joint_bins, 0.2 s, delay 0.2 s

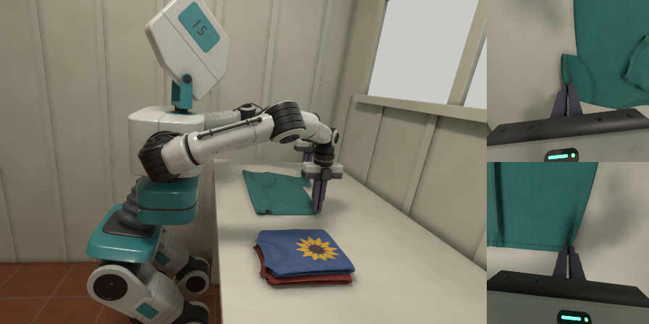R joints 115 9 -122 69 -58 74 -42, 555 -70 24, 4 -1 -100, 100 0 4, 5. L joints 101 25 -102 49 102 -90 -66, 624 250 35, 2 0 -100, -100 0 -2, 4. Torso joints 205. Base. Camera 156 -886 434, 14 95 -29, 99 -12 9

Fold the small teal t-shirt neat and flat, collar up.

135 132 127 143 123 120 138 12 135 140 130 152 126 127 140 13 128 128 128 128
